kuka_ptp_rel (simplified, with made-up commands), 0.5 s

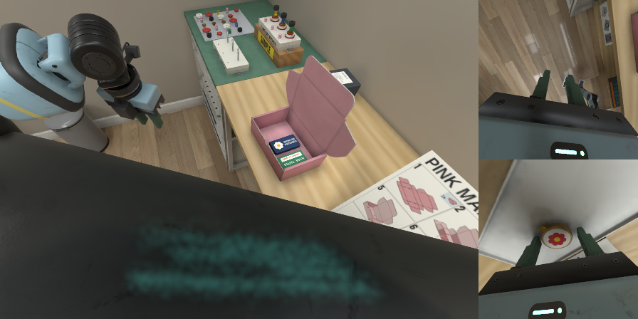R joints 79 94 -112 83 115 -51 62, 228 -625 20, 0 23 -97, -100 -5 -1, 71. L joints 65 67 -49 129 73 -100 55, 381 328 231, 18 5 -98, 2 -100 -5, 32. Torso joints 501. Base. Head 16 58. Camera 103 18 611, 51 14 -85, 27 -96 0

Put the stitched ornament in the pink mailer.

R: GRIP(63.1)
